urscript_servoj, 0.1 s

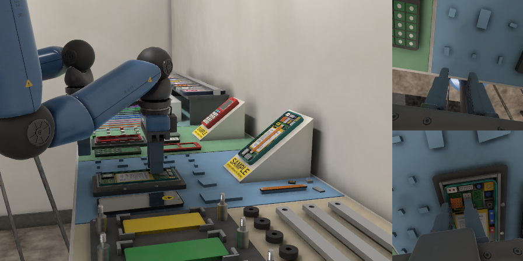R joints -41 0 111 4 -108 40, 341 26 27, 0 8 -100, 2 -100 -8, 23. L joints -26 -39 142 0 -103 -153, 186 162 40, 0 0 -100, 1 -100 0, 30. Torso joints 699. Base. Camera 224 -891 314, 22 95 -22, 97 -23 0
servoj([-0.7077, -0.0047, 1.9385, 0.0666, -1.8835, 0.7052]) # right
rq_move(193) # right
servoj([-0.4589, -0.6814, 2.4746, 0.0036, -1.7903, -2.6700]) # left
rq_move(174) # left
set_torso([0.699])
set_base([0.000, 0.000, 0.0000])

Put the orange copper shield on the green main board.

servoj([-0.7089, -0.0047, 1.9330, 0.0664, -1.8786, 0.7059]) # right
servoj([-0.4630, -0.6819, 2.4741, 0.0031, -1.7891, -2.6661]) # left
set_base([0.000, 0.000, 0.0004])
